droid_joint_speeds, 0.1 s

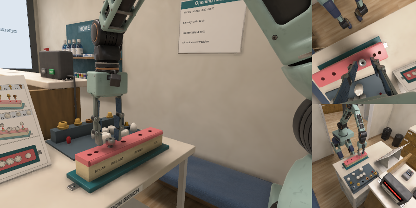R joints -14 28 -31 99 17 58 -5, 515 -85 108, 0 0 -100, 31 95 0, 48. Torso joints 347. Camera 130 314 315, 49 -85 -20, -86 -50 4

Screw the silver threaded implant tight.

[0.37, -0.13, 0.48, 0.07, -0.26, -0.11, -1.88, 0.65, 0.000]
